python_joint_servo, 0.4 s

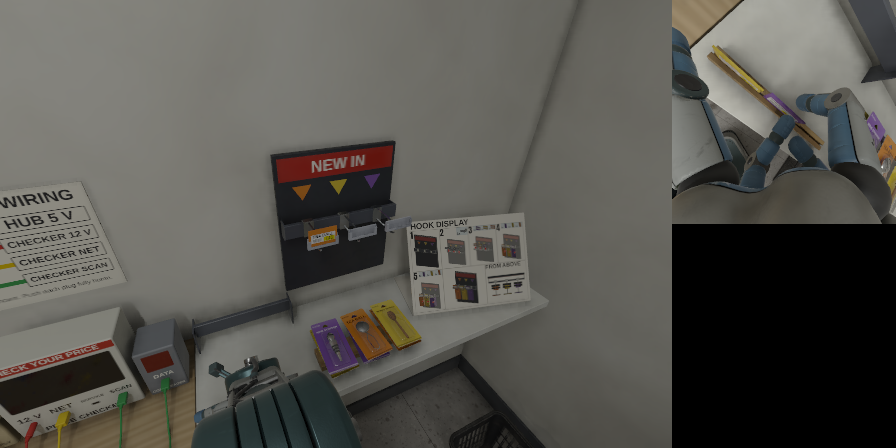R joints -95 68 9 137 2 1 92, 415 342 59, 50 22 -84, 41 -91 0, 128, tips 0 -126 136, 35 0 158, 0 21 125, 6 0 144. Torso joints 581. Base. Camera 31 165 728, 87 1 -50, 1 -100 0
arm.servo_j([-1.659, 1.191, 0.158, 2.388, 0.029, 0.019, 1.607])
arm.gripper.move(0.128)
arm.move_thumb(0.000, -0.126, 0.136)
arm.move_index(0.035, 0.000, 0.158)
arm.move_middle(0.000, 0.021, 0.125)
arm.move_ring(0.006, 0.000, 0.144)
torso.move(0.581)
base.move(0.000, 0.000, 0.000)

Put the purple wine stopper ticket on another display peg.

arm.servo_j([-1.639, 1.172, 0.260, 2.387, 0.025, -0.075, 1.610])
arm.move_thumb(0.000, -0.126, 0.135)
